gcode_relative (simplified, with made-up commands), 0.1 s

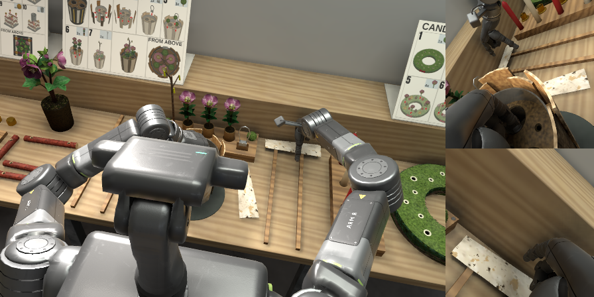R 697 -235 924, 0 0 -100, 100 5 0, 72, tips 15 -13 123, 15 106 123, 6 43 74, -10 40 66, -21 40 59. L 469 61 996, 0 0 -100, -63 78 0, 10, tips 17 -30 124, 15 -65 125, 7 -45 63, -10 -42 56, -22 -41 51. Base. Camera -194 -88 1796, 68 8 -73, 17 -98 6

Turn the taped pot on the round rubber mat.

T1 G91 G1 X0.0 Y0.0 Z0.0 A0.0 B0.0 C0.0 S71.8
T2 G91 G1 X-0.9 Y1.1 Z0.1 A0.0 B0.0 C-3.8 S0.0
